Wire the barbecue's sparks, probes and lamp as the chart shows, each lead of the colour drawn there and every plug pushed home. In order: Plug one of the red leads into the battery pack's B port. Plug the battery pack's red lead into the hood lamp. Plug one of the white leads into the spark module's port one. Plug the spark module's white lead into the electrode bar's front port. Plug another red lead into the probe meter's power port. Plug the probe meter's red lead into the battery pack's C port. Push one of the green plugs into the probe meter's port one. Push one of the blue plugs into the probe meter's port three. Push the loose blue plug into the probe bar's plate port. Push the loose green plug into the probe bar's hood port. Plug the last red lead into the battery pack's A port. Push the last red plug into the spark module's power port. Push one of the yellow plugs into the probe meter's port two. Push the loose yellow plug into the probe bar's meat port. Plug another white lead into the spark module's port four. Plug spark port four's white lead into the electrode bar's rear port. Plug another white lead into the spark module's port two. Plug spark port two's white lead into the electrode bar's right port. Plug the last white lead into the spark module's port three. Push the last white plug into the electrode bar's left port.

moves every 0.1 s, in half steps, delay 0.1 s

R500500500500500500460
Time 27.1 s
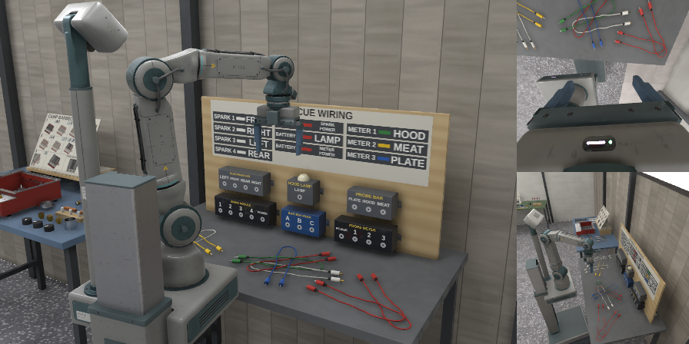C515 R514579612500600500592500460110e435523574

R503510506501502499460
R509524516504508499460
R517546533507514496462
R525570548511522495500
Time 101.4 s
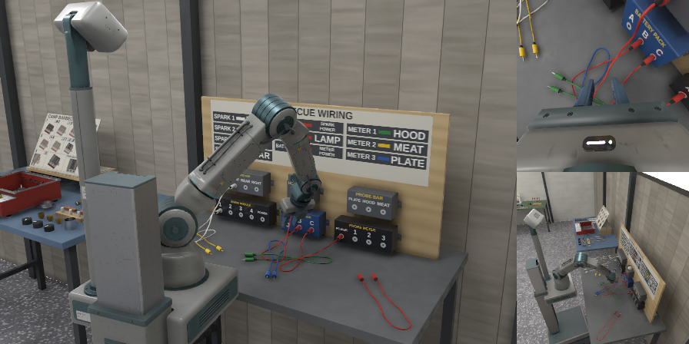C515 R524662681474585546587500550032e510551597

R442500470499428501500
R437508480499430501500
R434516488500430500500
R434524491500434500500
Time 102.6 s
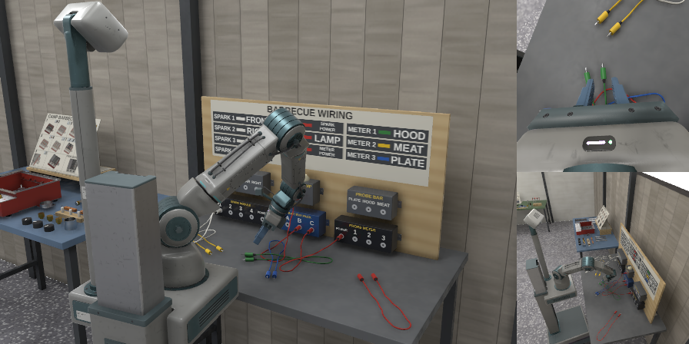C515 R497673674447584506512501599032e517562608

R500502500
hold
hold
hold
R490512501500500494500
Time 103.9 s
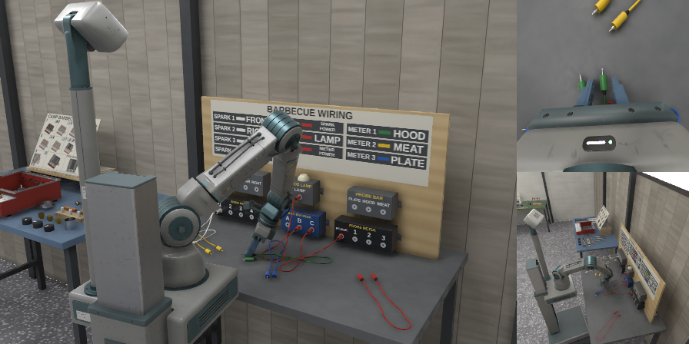C515 R490686675454589506512499599032e515565615

hold
hold
R500500500500500500468
hold
hold
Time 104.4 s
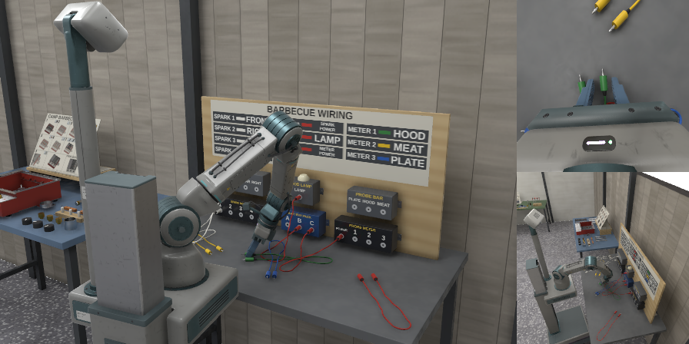C515 R490686675455589506512499599031e516566615

hold
hold
hold
R504480499
R510456499500502500500
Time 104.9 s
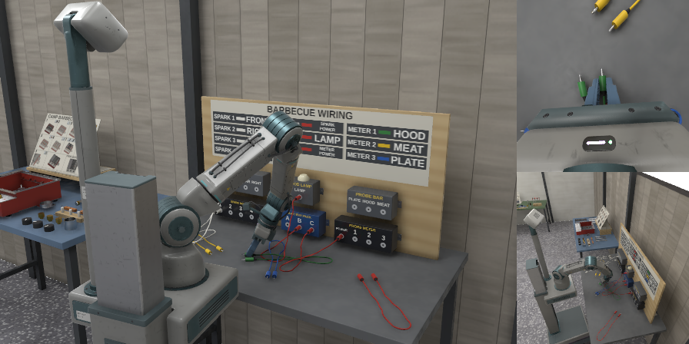C515 R490686675455589506512500599012e516566615

R519430496500508500500
R527410497499518501500
R541394494499534501500
R553388495500548503500
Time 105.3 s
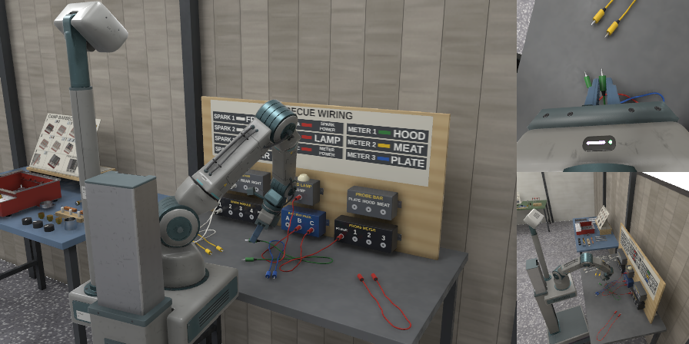C515 R495670674455589510522500598012e512557608

R560388493501558504500
R567390492501562504500
R580404491500564503500
R595422490501566501500
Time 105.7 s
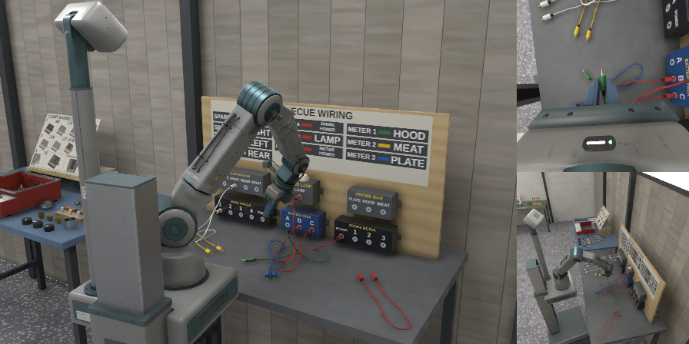C515 R508646672462588529560500580012e501542594

R612446491503566503500
R622470487503566503500
R628498487503566503500
R626520486503566500500
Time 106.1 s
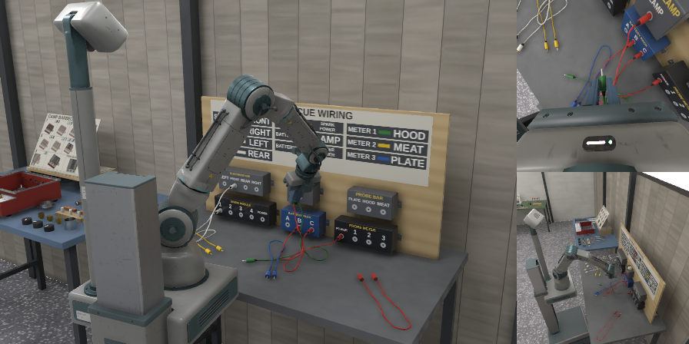C515 R532636670479587545591500542012e495537588

R616548487503566500500
R602572489503566500500
R585594491501566499500
R570608492501564499500
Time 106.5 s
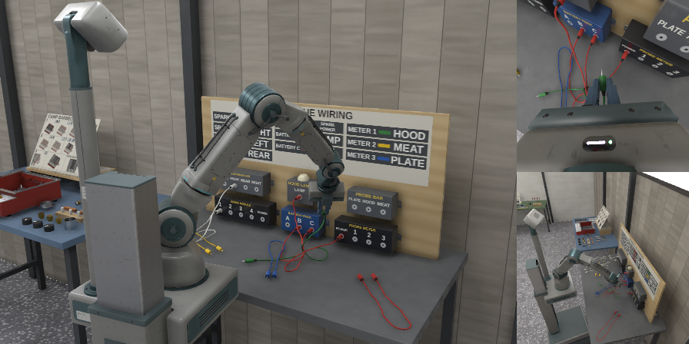C515 R556648667502586551600501495012e502543588

R560614496501560499500
R558612500501556499500
R556592522500544497500
R552564544500528497500
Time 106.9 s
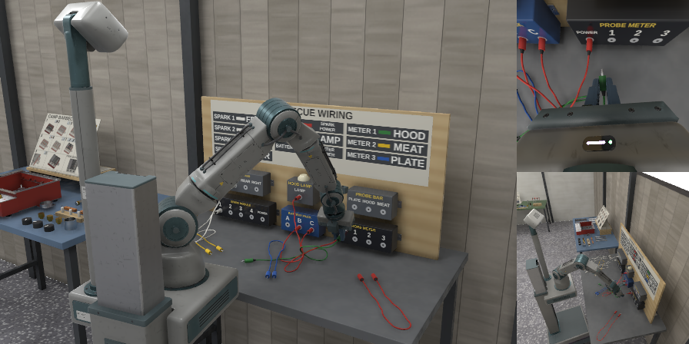C515 R569671667523585547589501454012e513553595

R541536549499514499500
R527516540
R515506527
R508504517
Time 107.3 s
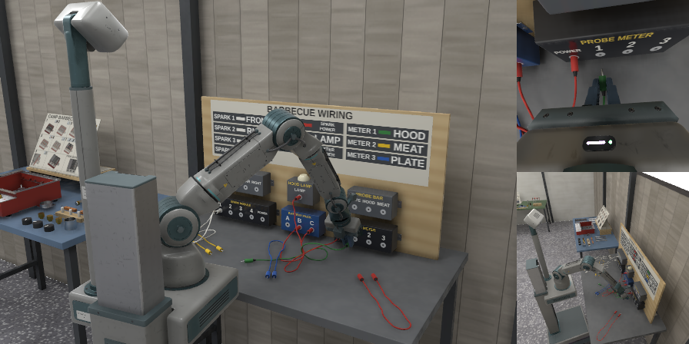C515 R577677676528585544584500446012e516562608

R505502511
R504500507
hold
hold
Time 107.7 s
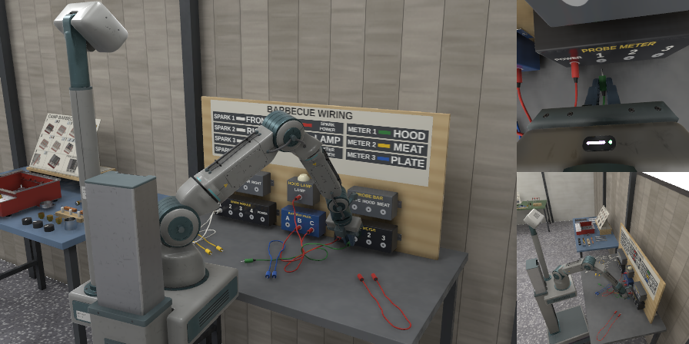C515 R579678678528585544584500446012e516564611

R500500500
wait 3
R503502503496500504500
R505502509490500507500
R505500514491500505500
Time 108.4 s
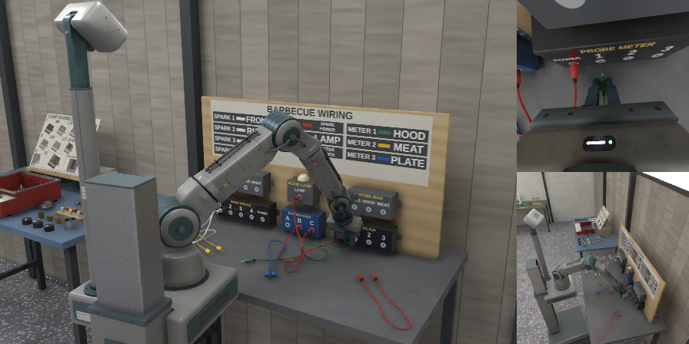C515 R579678678527586543584500446012e516564612

R508500514
R511500514499500501500
R511500517e496512523
R511500520e495512521
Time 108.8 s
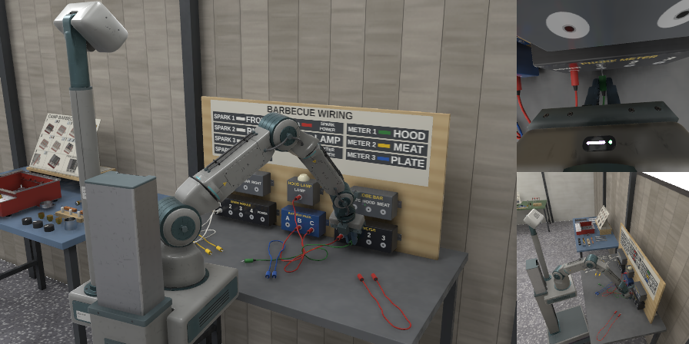C515 R581678681525588540584501446012e514566619

R515500525e499516517
R516500523e501514513
R516500526e502514511
Re504510507
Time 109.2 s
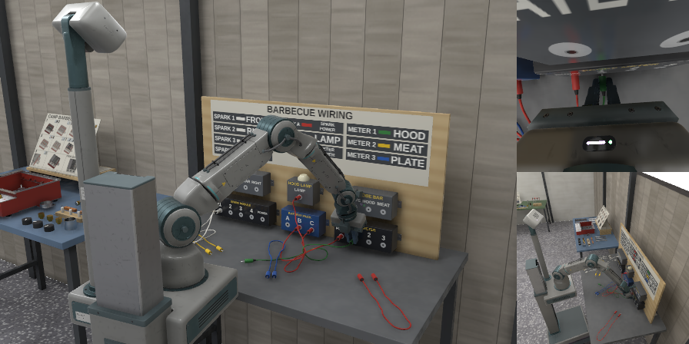C515 R582677683523589538585501447012e513568623

hold
R511502514
R507500510
hold
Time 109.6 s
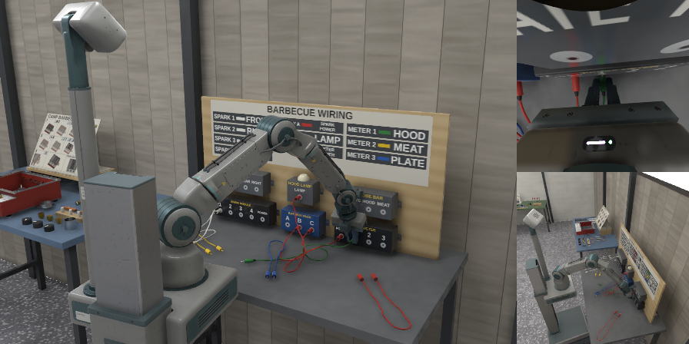C515 R582677683524589538584501446012e513568624

hold
R511502517506500495500
R516502523
R519502529
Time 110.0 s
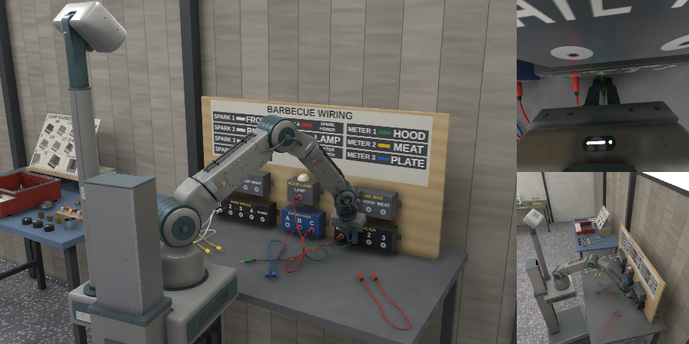C515 R582678683524589539584500446012e513568623

R520502530506500495500
hold
hold
R511502514
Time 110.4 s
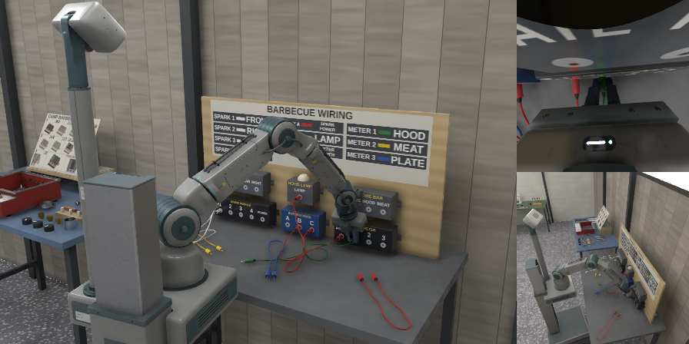C515 R583677684524589540585501447012e513569623

R504502507
R503502506
hold
hold
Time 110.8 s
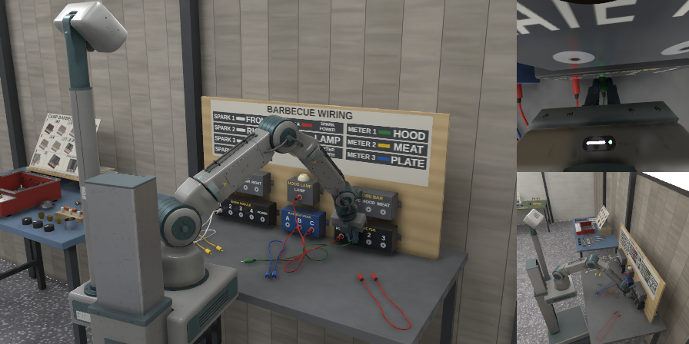C515 R583678684526588541585500447012e514568622

R501500501500500500500
hold
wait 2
R500500500500500500500
hold
